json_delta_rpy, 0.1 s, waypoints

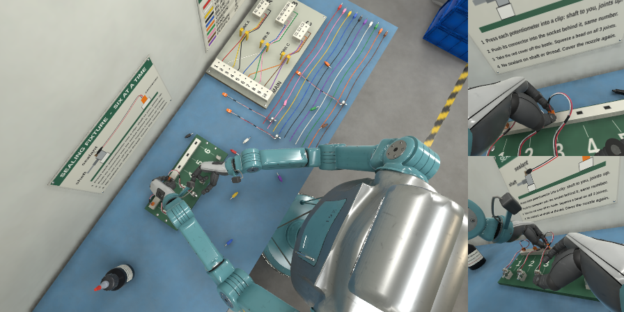R 532 62 73, 9 85 -52, 99 -12 -2, 18, tips 15 24 125, 15 70 125, 6 44 74. L 650 92 50, 14 -42 -89, -98 -21 -5, 0, tips 14 -36 124, 18 -52 125, 7 -45 63. Base. Camera 369 88 1139, 10 -17 -98, -87 -49 0

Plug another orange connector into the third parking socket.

{"right": {"position": {"x": 0.5, "y": -0.3, "z": 0.4}, "rotation": {"roll": 0.1, "pitch": -0.1, "yaw": 0.1}, "thumb": {"thumb_x": -0.1, "thumb_y": 0.1, "thumb_z": 0.0}, "index": {"index_x": -0.2, "index_y": 0.1, "index_z": 0.5}, "middle": {"middle_x": 0.0, "middle_y": 0.0, "middle_z": 0.1}}, "left": {"position": {"x": -0.2, "y": 0.3, "z": -3.4}, "rotation": {"roll": 0.2, "pitch": 0.1, "yaw": -0.2}, "thumb": {"thumb_x": 2.2, "thumb_y": -13.9, "thumb_z": -4.8}, "index": {"index_x": 1.4, "index_y": 15.5, "index_z": -6.8}, "middle": {"middle_x": 0.0, "middle_y": 0.5, "middle_z": 0.4}}, "base": {"forward": -0.6, "left": 0.1, "turn_left": 0.0}}
